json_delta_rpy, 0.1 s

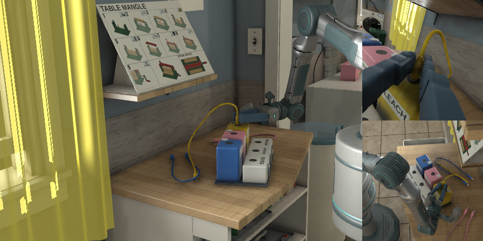R 580 -115 154, 47 88 0, 88 -47 0, 13. Base. Camera -259 1395 596, 57 -78 -25, -82 -58 -4

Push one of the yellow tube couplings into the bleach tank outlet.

{"arm": {"grip": 0.00}}
